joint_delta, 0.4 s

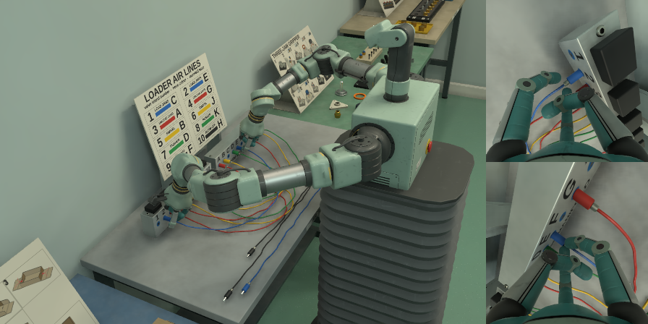R joints 91 30 -112 88 -128 69 49, 626 -169 53, 36 0 -93, -93 0 -36, 14, tips 0 28 103, 8 0 142, -8 0 142. L joints 86 47 -103 86 -127 69 28, 625 314 52, 36 0 -93, 93 0 36, 29, tips 0 -28 102, 17 -10 147, -17 -10 147. Torso joints 395. Base. Camera -312 1406 1160, 43 -72 -54, -87 -49 -5

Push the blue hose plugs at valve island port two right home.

R501500500501500501500511t500500498i508505499m492505499 L500500500500500500500499t500500500i500500499m500500499 B500500500
